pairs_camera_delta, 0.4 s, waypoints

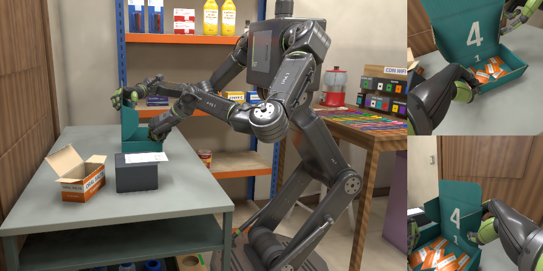R -305 -101 1231, -3 82 -57, -71 -42 -57, 31, tips 14 20 124, 24 67 125, 7 64 124, -10 41 64, -21 40 58. L -157 16 1157, -11 75 65, 98 -2 18, 0, tips 16 -40 123, 23 -52 126, 7 -51 124, -10 -43 56, -22 -42 51. Base. Camera 372, 2 -97 -26

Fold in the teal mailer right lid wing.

R: position x=-3 y=-1 z=+1 rotation rx=+0.2 ry=+0.1 rz=-0.4 grip=-19 thumb thumb_x=+0 thumb_y=+11 thumb_z=-1 index index_x=-1 index_y=-6 index_z=-1 middle middle_x=+0 middle_y=-4 middle_z=+0 ring ring_x=+0 ring_y=+1 ring_z=-3 little little_x=+0 little_y=+0 little_z=-1 | L: position x=+3 y=+9 z=+3 rotation rx=-0.3 ry=+0.3 rz=-0.8 grip=+1 thumb thumb_x=+4 thumb_y=-35 thumb_z=-20 index index_x=-5 index_y=+20 index_z=-10 middle middle_x=-2 middle_y=+16 middle_z=-9 ring ring_x=+0 ring_y=+0 ring_z=+0 little little_x=+0 little_y=+0 little_z=+0 | base forward=+0 left=+0 turn_left=+0.0
